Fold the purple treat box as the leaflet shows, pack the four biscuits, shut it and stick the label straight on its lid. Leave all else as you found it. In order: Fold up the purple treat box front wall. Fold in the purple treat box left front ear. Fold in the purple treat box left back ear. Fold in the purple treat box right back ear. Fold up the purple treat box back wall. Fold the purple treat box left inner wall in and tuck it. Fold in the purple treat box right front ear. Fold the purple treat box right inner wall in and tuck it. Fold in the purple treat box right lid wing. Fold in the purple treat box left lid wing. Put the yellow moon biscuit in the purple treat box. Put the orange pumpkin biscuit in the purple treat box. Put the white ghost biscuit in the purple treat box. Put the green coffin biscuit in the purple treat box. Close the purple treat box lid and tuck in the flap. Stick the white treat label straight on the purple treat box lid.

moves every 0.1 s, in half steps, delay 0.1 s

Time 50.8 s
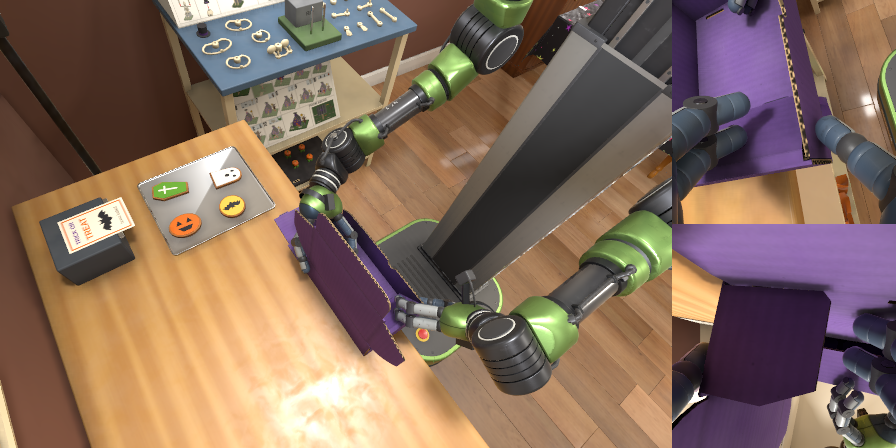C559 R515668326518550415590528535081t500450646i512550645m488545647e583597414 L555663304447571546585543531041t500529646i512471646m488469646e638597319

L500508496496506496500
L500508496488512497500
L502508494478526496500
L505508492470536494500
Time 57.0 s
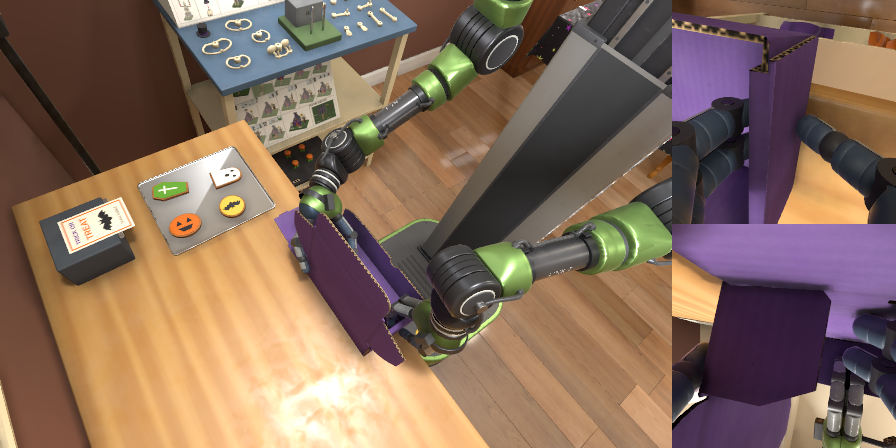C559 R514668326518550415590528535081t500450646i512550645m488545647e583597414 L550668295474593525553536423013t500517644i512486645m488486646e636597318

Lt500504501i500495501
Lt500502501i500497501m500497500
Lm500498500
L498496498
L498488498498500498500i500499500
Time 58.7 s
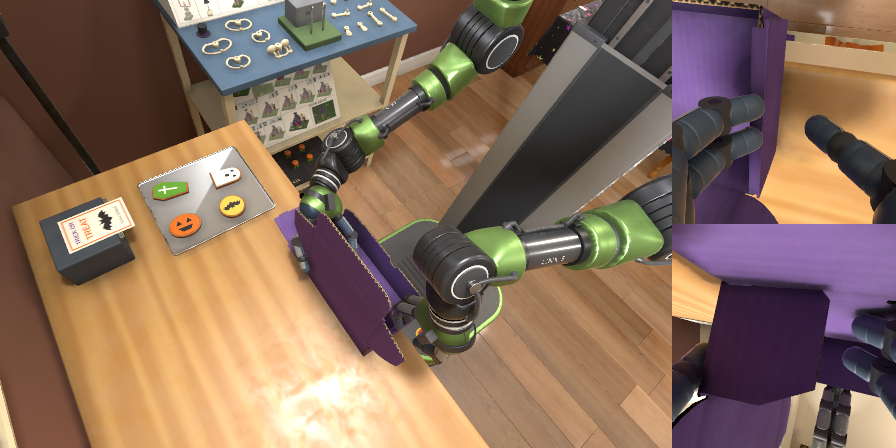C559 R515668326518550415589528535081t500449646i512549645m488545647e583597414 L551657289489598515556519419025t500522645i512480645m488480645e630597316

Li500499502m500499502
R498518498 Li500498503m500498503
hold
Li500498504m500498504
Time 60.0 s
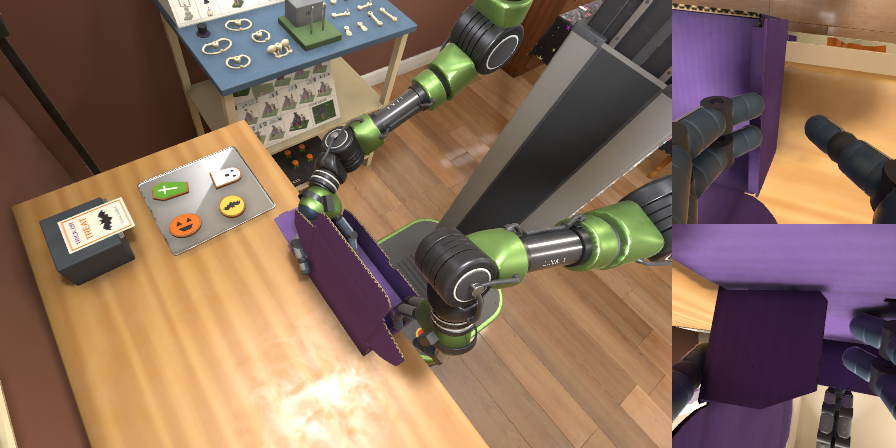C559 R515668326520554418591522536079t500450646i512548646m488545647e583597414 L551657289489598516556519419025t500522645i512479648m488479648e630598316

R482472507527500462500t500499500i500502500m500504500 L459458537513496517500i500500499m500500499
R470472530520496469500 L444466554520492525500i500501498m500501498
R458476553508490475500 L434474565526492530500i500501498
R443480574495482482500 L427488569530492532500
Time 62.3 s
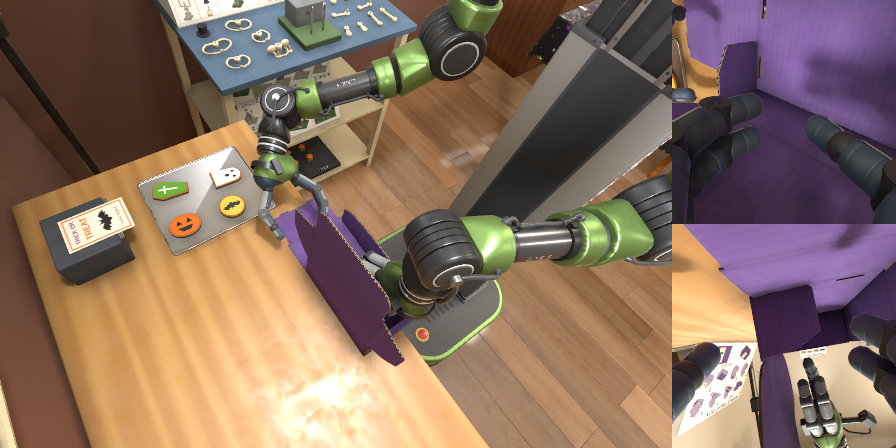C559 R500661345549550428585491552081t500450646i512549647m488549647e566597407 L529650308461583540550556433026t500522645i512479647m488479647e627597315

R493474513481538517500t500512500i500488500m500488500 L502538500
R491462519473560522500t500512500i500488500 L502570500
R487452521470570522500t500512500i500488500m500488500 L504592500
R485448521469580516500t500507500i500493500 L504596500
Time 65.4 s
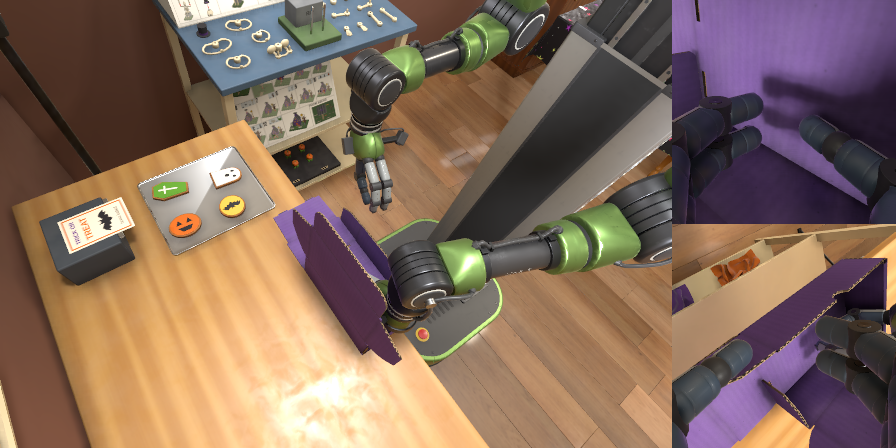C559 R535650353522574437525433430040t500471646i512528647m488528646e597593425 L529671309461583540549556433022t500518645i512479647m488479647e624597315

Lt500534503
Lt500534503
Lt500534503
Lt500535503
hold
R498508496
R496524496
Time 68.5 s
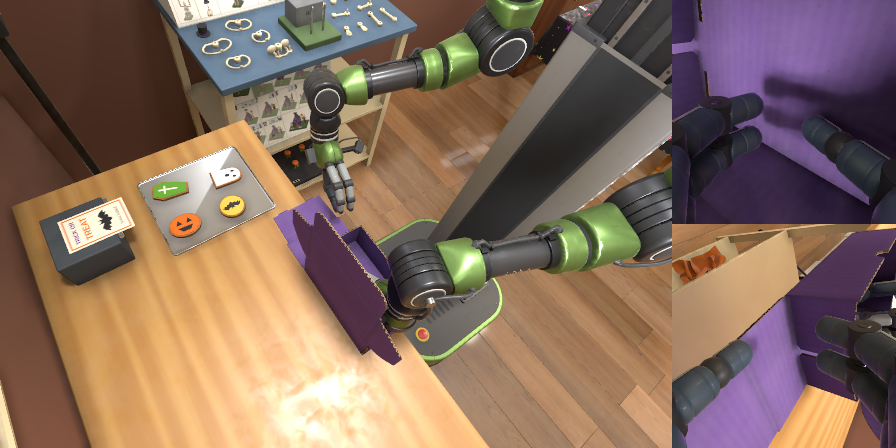C559 R521667362529552420519414452039t500471645i512528647m488528647e588596412 L529670309461583540549556433024t500520645i512479647m488479647e624597315

R489598569461516487500
R483608543469508490500
R475602520480504495500
R466582498488502497500
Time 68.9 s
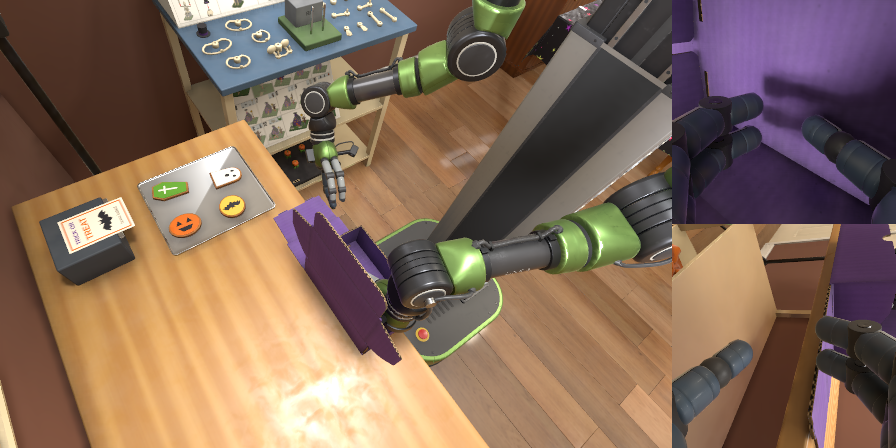C559 R519683374524528407507404472039t500471645i512528647m488528647e577597408 L529670309461583540549556433024t500520645i512479647m488479647e624597315

R459558483494500498500
R462536477
R470520478
hold
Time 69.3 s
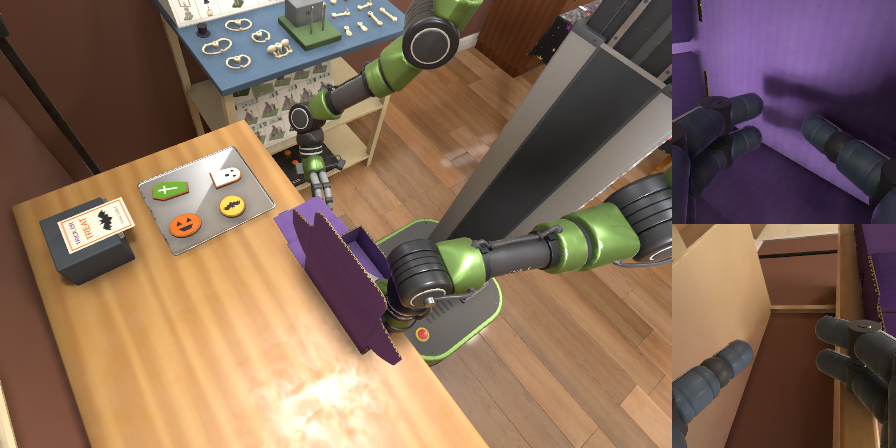C559 R512692372524523406506403478039t500471645i512528647m488528647e555596412 L529670309461583540549556433024t500520645i512479647m488479647e624597315

hold
R498500496
hold
hold
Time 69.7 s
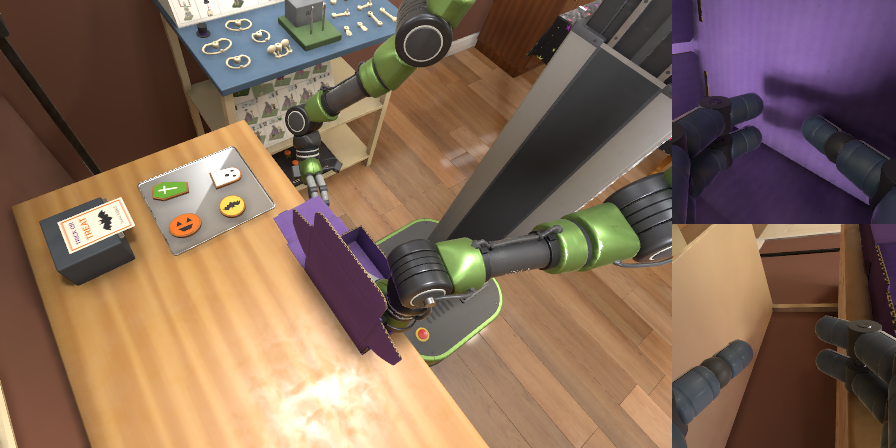C559 R511693371524524406506403477039t500471645i512528647m488528647e552595412 L529670309461583540549556433024t500520645i512479647m488479647e624597315

R500486498
R502466496
R505436492498500498500
R509412483496500498500
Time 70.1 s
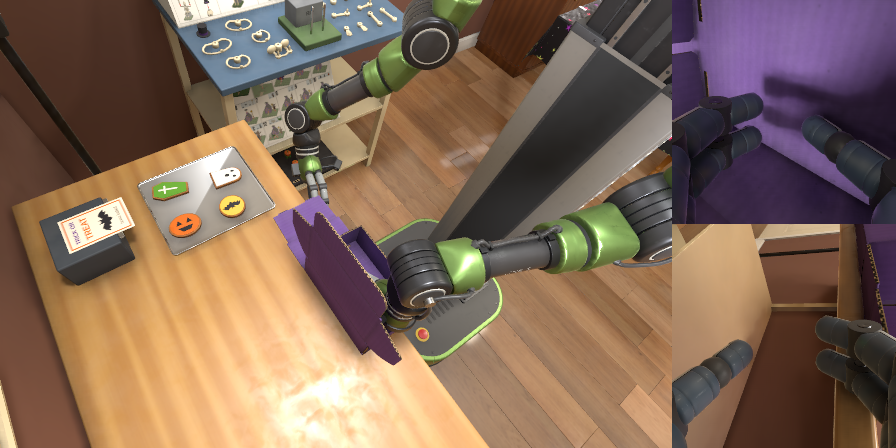C559 R511690371524524406506403477039t500471645i512528647m488528647e555595411 L529670309461583540549556433024t500520645i512479647m488479647e624597315

R512398473492496497500
R515396463490492497500
R516402449486482495500
R517410435484474495500
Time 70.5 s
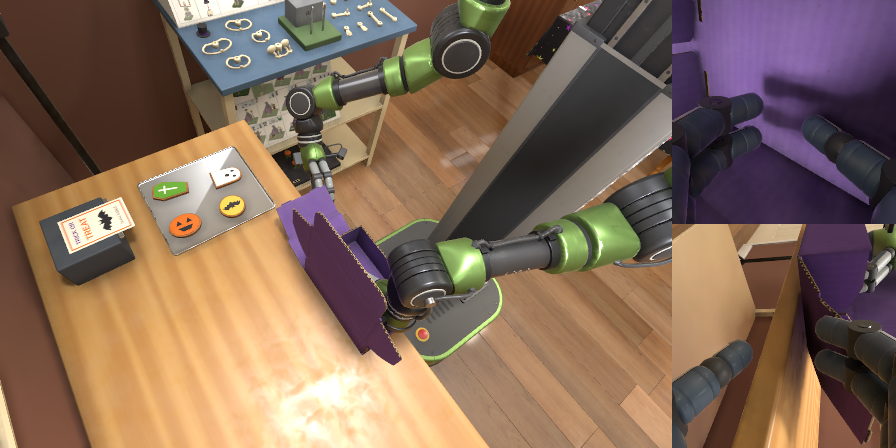C559 R513674366527521406506402480039t500471645i512528647m488527646e569597409 L529670309461583540549556433024t500520645i512479647m488479647e624597315

R518424418483468493500m500502500
R520438408483464493500i500502500m500501500
R525454404488466495500
R527468408496468498500i500503500
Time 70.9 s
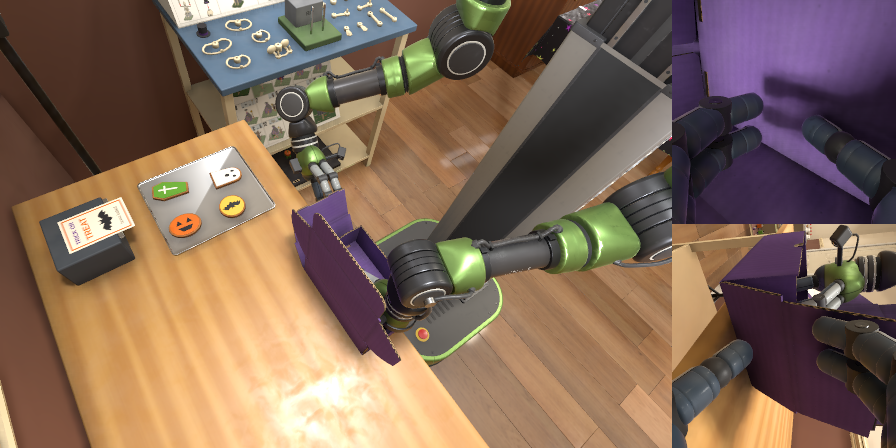C559 R517661354544511411505401490039t500471645i512526646m488528646e570597409 L529670309461583540549556433024t500520645i512479647m488479647e624597315

R529482424515476509500
R524490444533484520500i500503500
R519494463548494531500i500502501
R516496473555500536500
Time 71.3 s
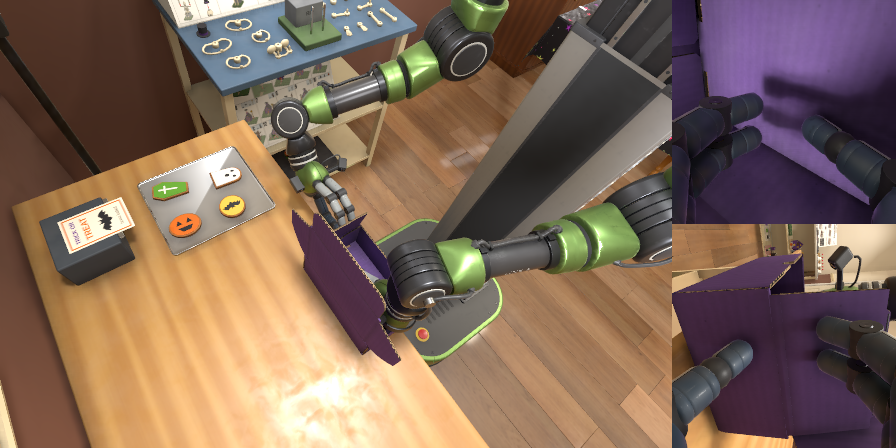C559 R521658342555522419512402482040t500471645i512529646m488528646e568597407 L529670309461583540549556433024t500520645i512479647m488479647e624597315

R512498477555504540500i500499500
R513500479553506544500
R511502479551510546500
R511506481552512548500
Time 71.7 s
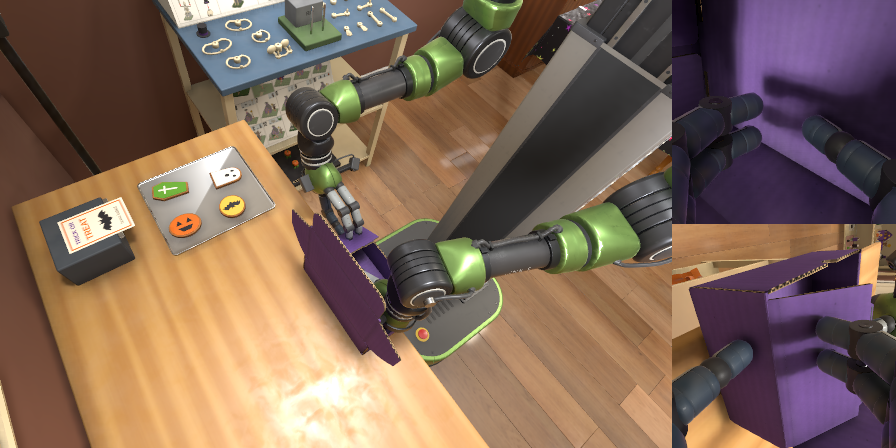C559 R523658339544558431533418453040t500471645i512528646m488528646e577597410 L529670309461583540549556433024t500520645i512479647m488479647e624597315

R509510481550512549500
R507514481548512551500i500500501
R505518480546510553500
R503524482546510553500i500500501
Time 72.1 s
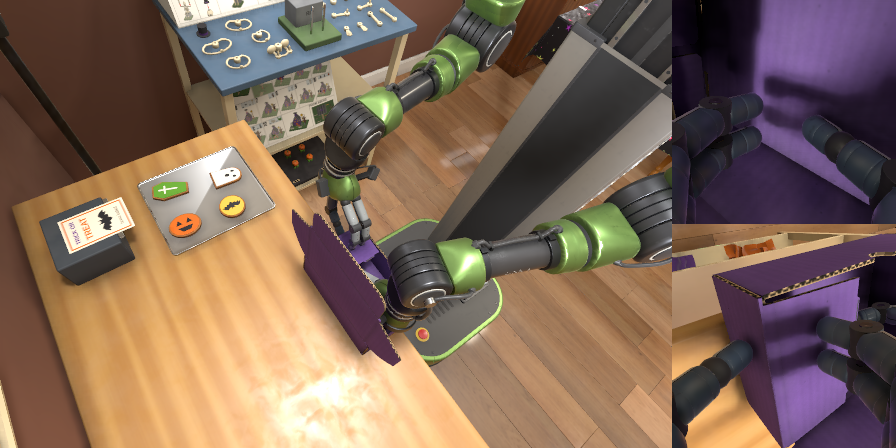C559 R524660337520584449548447430040t500471645i512529646m488528646e580597415 L529670309461583540549556433024t500520645i512479647m488479647e624597315

R503532482546508553500
R501538482542506551500
R501536484535504546500i500498500
R499530488527502534500
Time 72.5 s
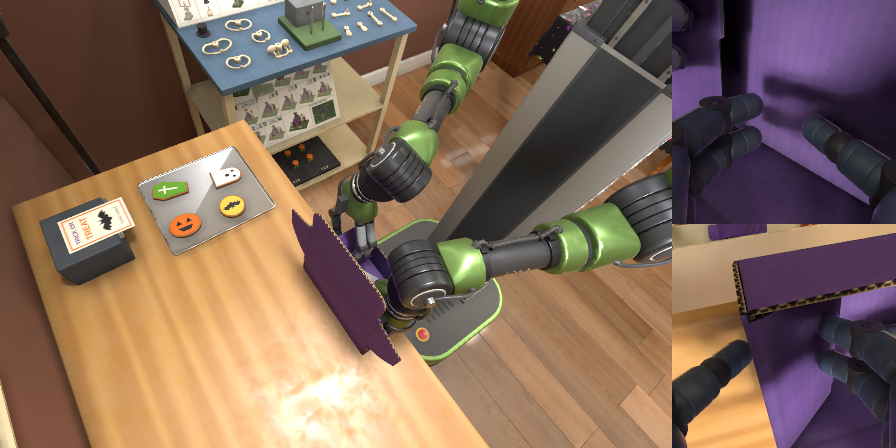C559 R524665335491596472555482419041t500471645i512530647m488528646e576597413 L529670309461583540549556433024t500520645i512479647m488479647e624597315

R500518494518500521500
Ri500498500
R498506498i500498500
Ri500498500
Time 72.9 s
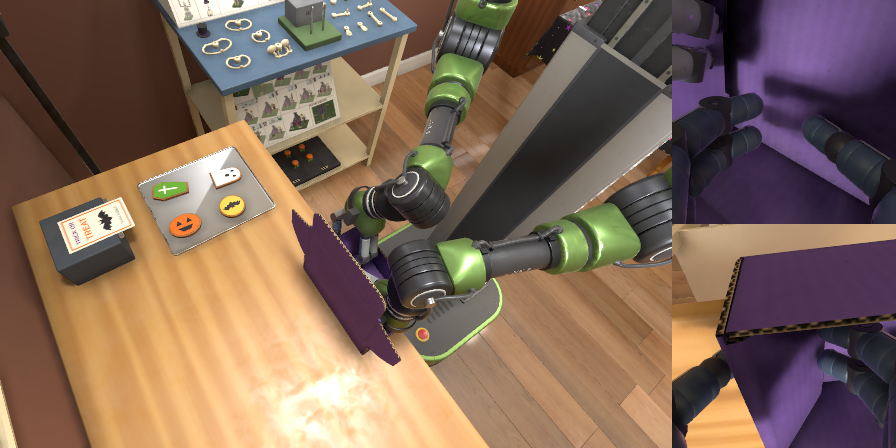C559 R524668334479596482557497418040t500471645i512529647m488528646e574597409 L529670309461583540549556433024t500520645i512479647m488479647e624597315

hold
Rt500500501
Rt500503500m500497500
R500506500502500502500t500505500i500499500m500495500
R498508500504500502500t500501500
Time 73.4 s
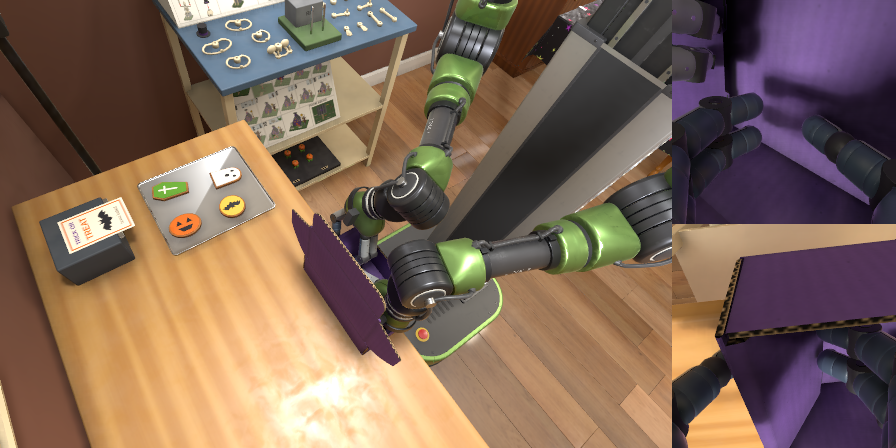C559 R523668334479596482557497418039t500471646i512528647m488528646e574597409 L529670309461583540549556433024t500520645i512479647m488479647e624597315

R498512502508500505500m500495500
R496514502511500507500m500495500
R494514504511500507500t500505498i500496499m500498499
R494510506t500507498i500495499m500498499
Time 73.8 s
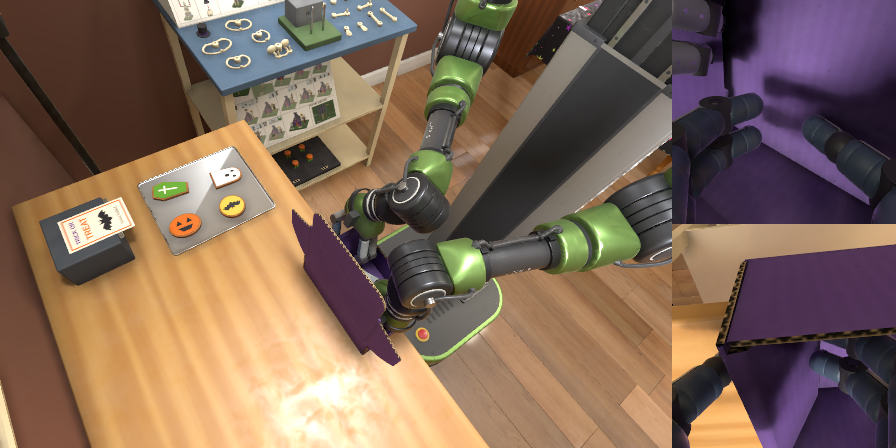C559 R523669334477596485557501418035t500473646i512528647m488523646e573597407 L529670309461583540549556433024t500520645i512479647m488479647e624597315

R494508506m500498499
R494506506498502498500m500498500
R494502504491500493500t500503500i500496499m500497500
R494498504483500487500t500503500i500495499m500496500
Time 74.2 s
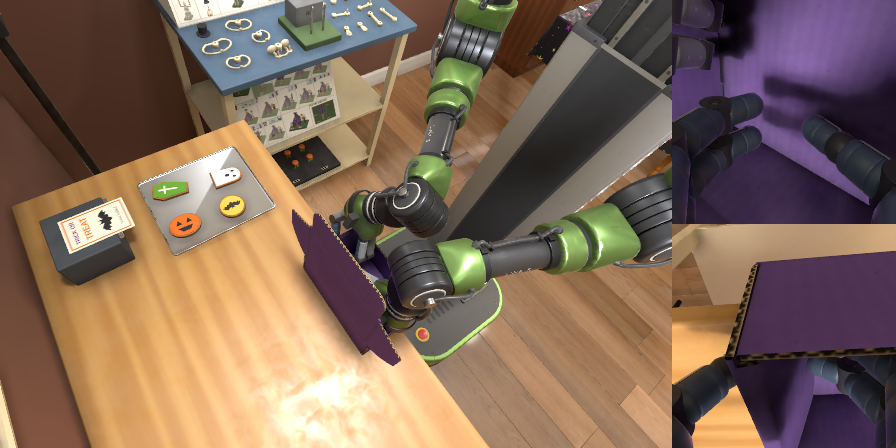C559 R522671335475596487557504418027t500479644i512525646m488521645e573597407 L529670309461583540549556433024t500520645i512479647m488479647e624597315

R494496504479500485500t500504499i500494499m500495499
R494494506477500484500t500505499i500493499m500493499
R494492504477500484500t500505498i500493498m500492498
R494492506477500484500t500506499i500492498m500491498
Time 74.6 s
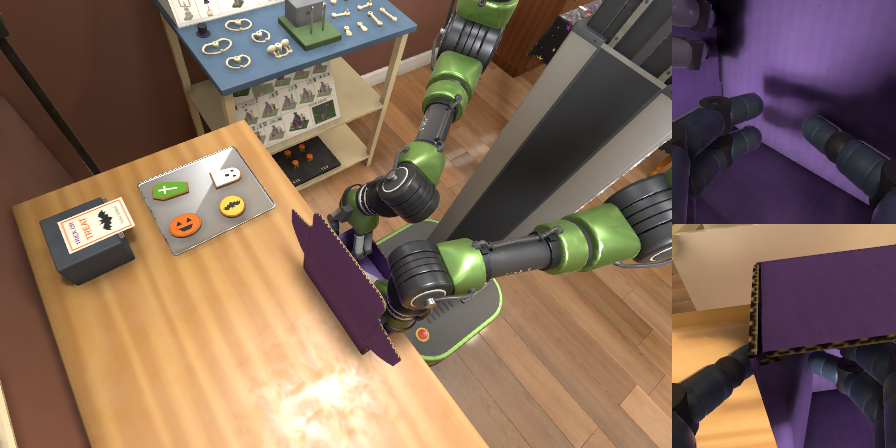C559 R522670336482596477556491418023t500482644i512523646m488521646e575597411 L529670309461583540549556433024t500520645i512479647m488479647e624597315

R494492504479500485500t500506498i500492498m500490497
R494492504481500487500t500507498i500492498m500489497
R496492504483500489500t500507497i500491497m500488496
R494492504485502491500t500508497i500490497m500487496
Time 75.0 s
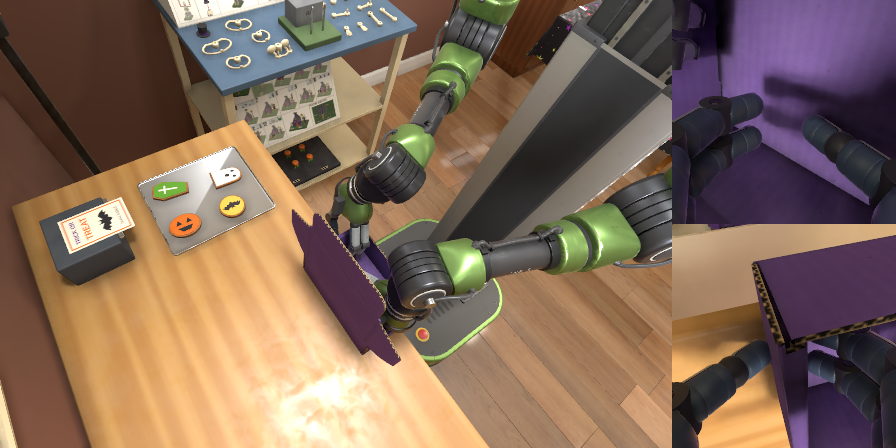C559 R522670337491593466555476420020t500484643i512521646m488520647e577597415 L529670309461583541549556433024t500520645i512479647m488479647e624597315

R496492504487502493500t500509497i500489497m500486496
R496492502490500495500t500509497m500485495
R496492502t500510496i500488496m500484494
Rt500511496i500487496m500483494
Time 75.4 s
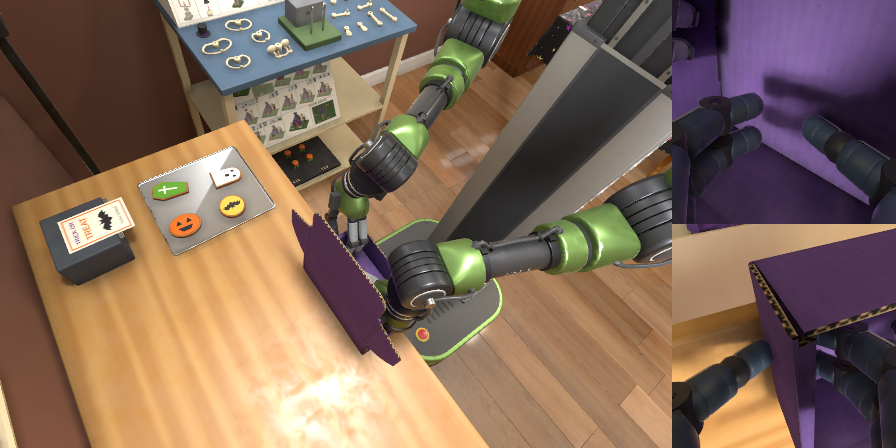C559 R521669337495591459553467422018t500485643i512520646m488520647e579597417 L529670309461583541549556434024t500520645i512479647m488479647e624597315

Rt500512495i500486495m500482493
Rt500513495m500481493
Ri500485495
Rt500514494m500480492
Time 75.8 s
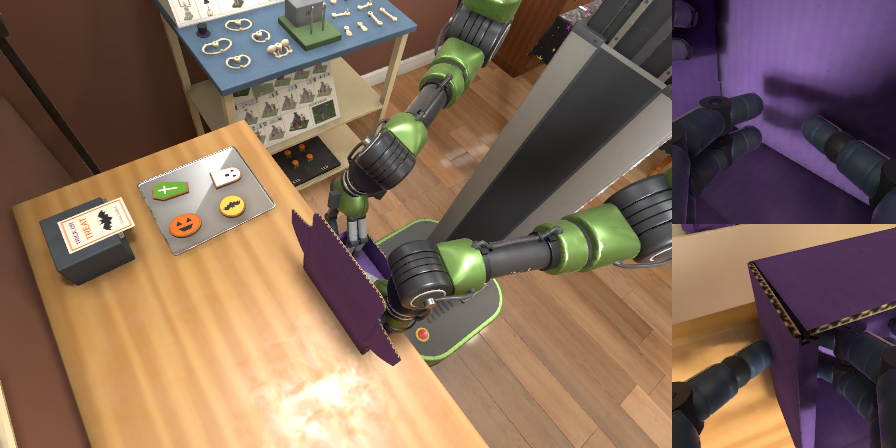C559 R521669337496590458553466423017t500485643i512520646m488519647e580597417 L529670309461583541549556434024t500520645i512479647m488479647e624597315

R498496500504502504500t500515493i500484494
R500500496515502511500
R502504494527500518500t500516493i500483494m500478491
R503508492538500525500t500517492i500483493
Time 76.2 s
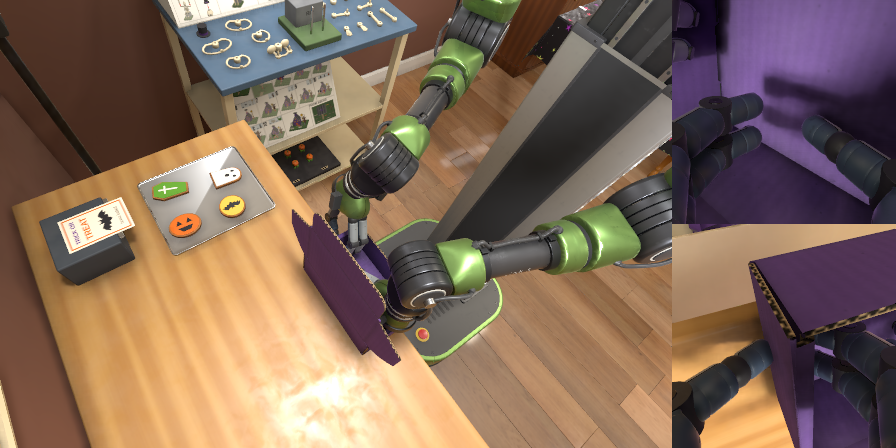C559 R521669337493592462554471421016t500486643i512519646m488519647e579597417 L529670309461583540549556433024t500520645i512479647m488479647e624597315

R503510492534500524500
R500508496515500511500t500519491i500482494m500479491
R496504502494500494500t500522490i500483495
R494502506479500483500t500523488
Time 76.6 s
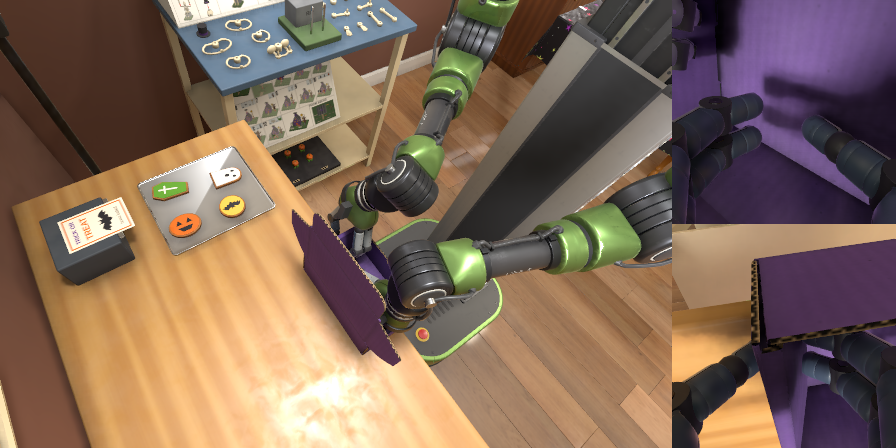C559 R522669336483595475556488418016t500484644i512517645m488516645e575597412 L529670309461583540549556433024t500520645i512479647m488479647e624597315

R493500509475500482500
R492498507477500484500t500524488i500482493m500479491
R494494506479500485500
R494492504483502489500t500521489i500480492m500476489
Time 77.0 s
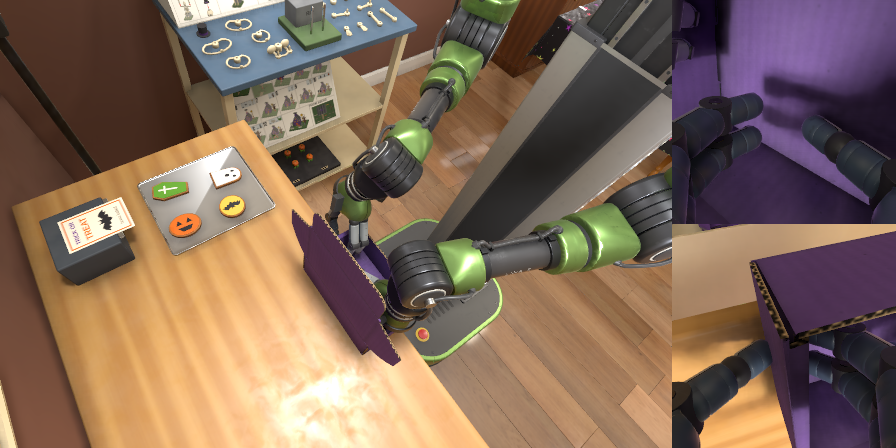C559 R521669337493592462554472421016t500486643i512519646m488518646e578597416 L529670309461583540549556433024t500520645i512479647m488479647e624597315

R496490502487502493500
hold
Rt500520490i500486495m500479491
hold
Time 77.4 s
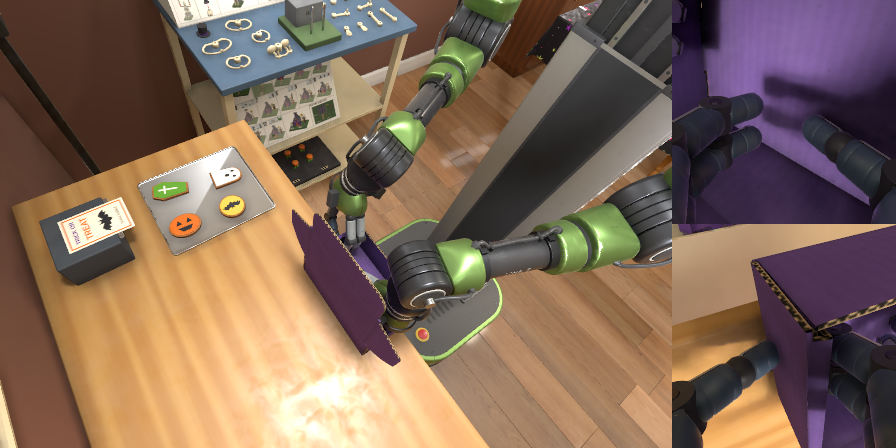C559 R521669337497590456553465423004t500489642i512510643m488512644e580597418 L529670309461583540549556433024t500520645i512479647m488479647e624597315

hold
Rt500520490m500481491
R500494498500500500500
R502498496511500507500
R504504494523500516500
R507508489536500526500
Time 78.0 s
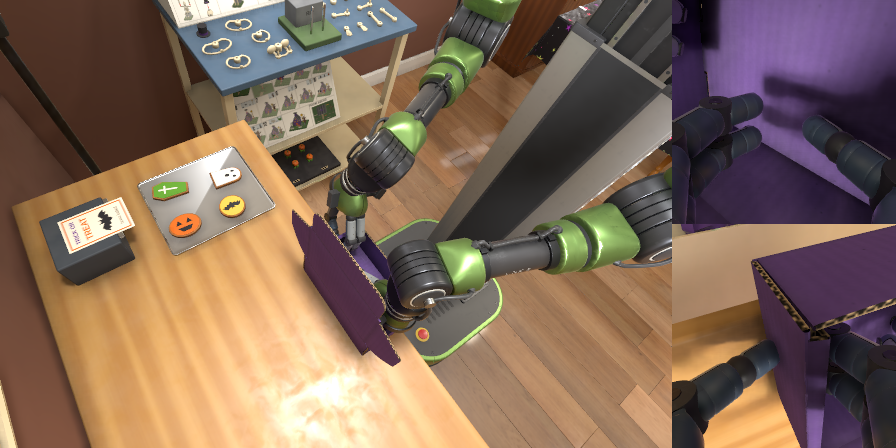C559 R521669337495591459553468422004t500489642i512510644m488511645e580597417 L529670309461583540549556433024t500520645i512479647m488479647e624597315

R507510487542500527500
R505508490525500518500 L508522497
R502506494504500502500
R500502500483500487500t500522489
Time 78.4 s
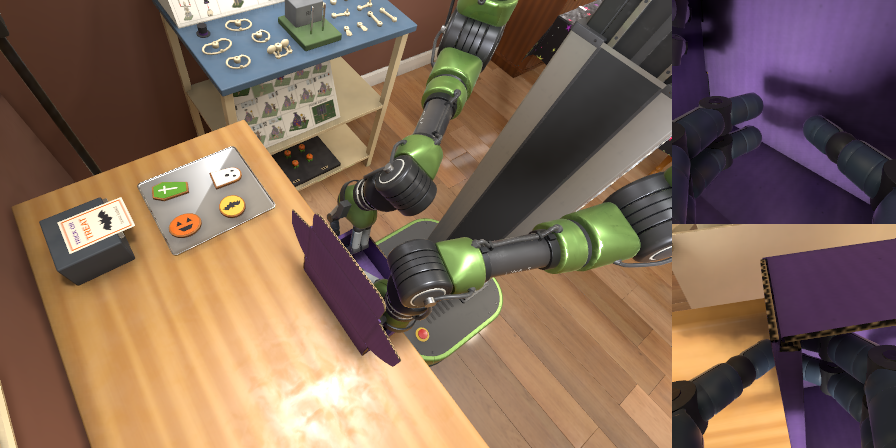C559 R521669337482595476556490418003t500489642i512509644m488510644e575597412 L529670309461583540549556433025t500521645i512479647m488479647e624597315

R498500502474500480500
R498498504472500480500
R498496502477500484500
R498494502481500487500
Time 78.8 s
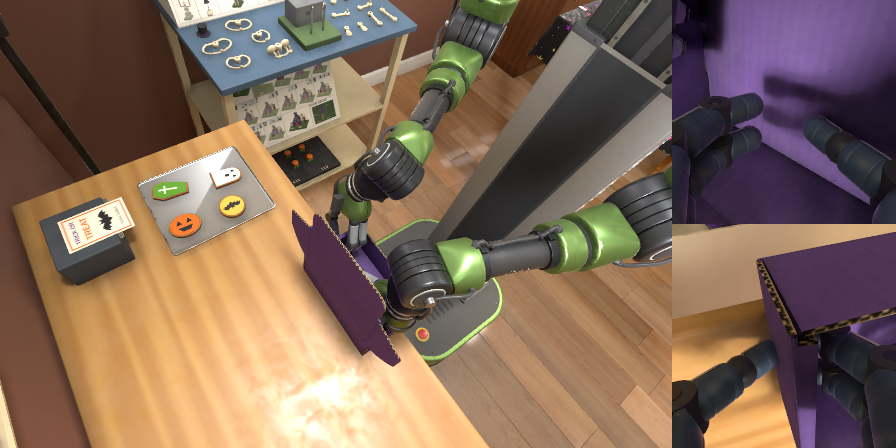C559 R521669337491593464554474420004t500490642i512510644m488511645e578597416 L529670309461583540549556433025t500521645i512479647m488479647e624597315

R498492500485500491500
R498492500489500493500t500520489i500488495m500480490
hold
hold
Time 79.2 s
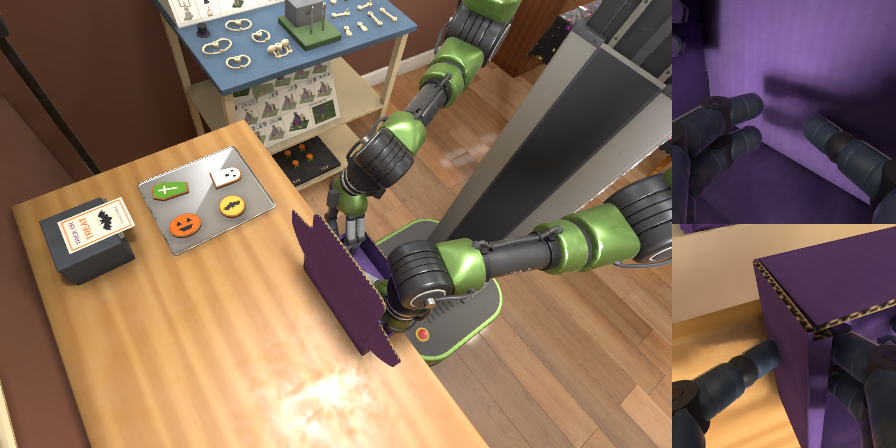C559 R521669337497590457553465423004t500490642i512511645m488512646e580597418 L529670309461583540549556433025t500521645i512479647m488479647e624597315

hold
Rt500516492i500490496m500482492
Rt500506497i500496498m500493497
Rt500499500i500501500m500501500
Rt500498500i500502500m500502500
Rt500498500i500503500m500503500
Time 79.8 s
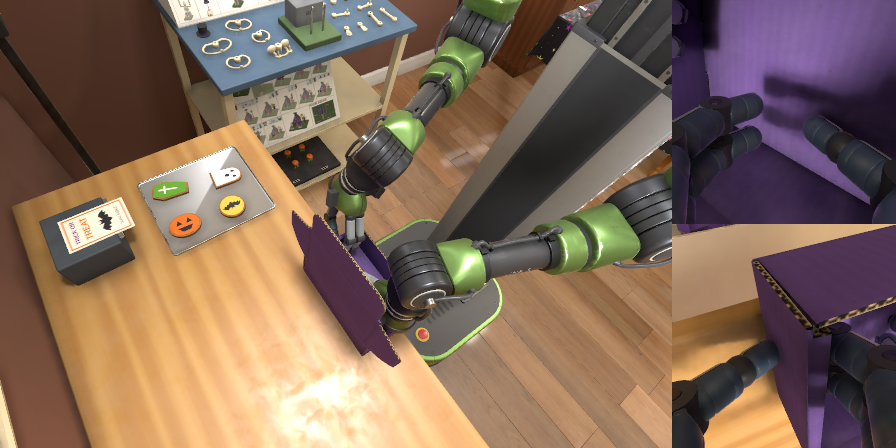C559 R521668337497590456553464423006t500489643i512511645m488513646e580597418 L529670309461583540549556433025t500521645i512479647m488479647e624597315

Rt500497500i500504500m500504500
Rt500493501i500507500m500506499
Rt500493502i500506501m500505500
Rt500494502i500505501
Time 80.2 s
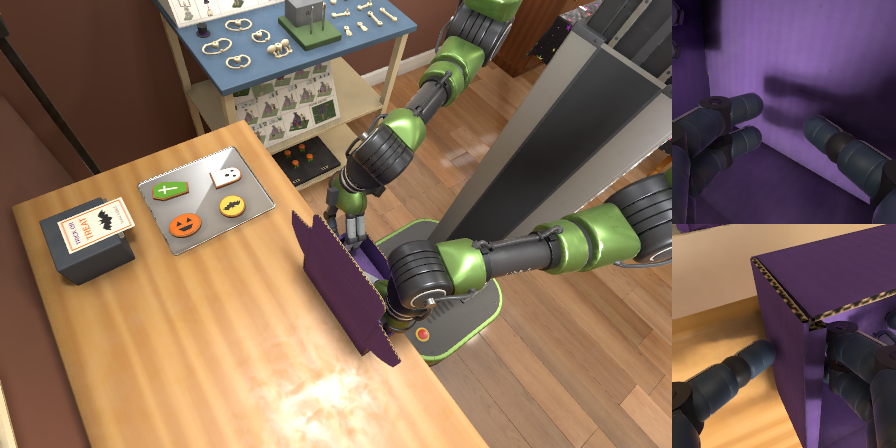C559 R521668337497590456553464423015t500485643i512516646m488517646e580597418 L529670309461583540549556433025t500521645i512479647m488479647e624597315

hold
hold
R500498498
R500494498t500499500
R500478498506500500500
